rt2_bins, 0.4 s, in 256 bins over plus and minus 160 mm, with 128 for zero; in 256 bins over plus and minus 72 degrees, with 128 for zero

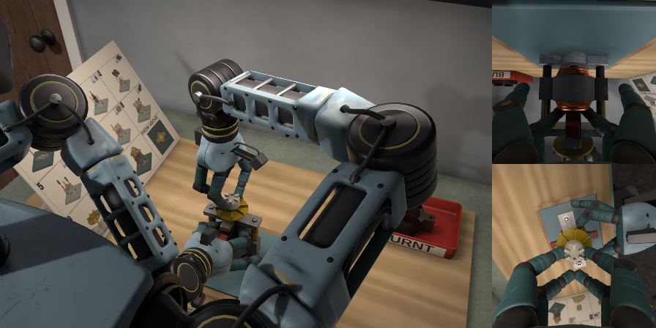R 460 -64 191, 0 0 -100, -95 30 0, 24, tips 18 -19 131, 19 21 131, -19 7 127, -19 -5 127. L 441 -80 100, 89 -5 -45, 6 100 0, 112, tips 18 71 129, 19 -70 129, -19 -18 131, -19 16 131. Base. Camera -116 -324 780, 72 27 -64, 34 -94 -1

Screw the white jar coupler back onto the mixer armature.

0 135 117 129 129 128 39 234 128 128 128 128 128 128 128 128 128 128 128 128 128 128 128 128 128 128 0 128 128 128 128 128 128 128 128 128 128 128 128 128 128 128
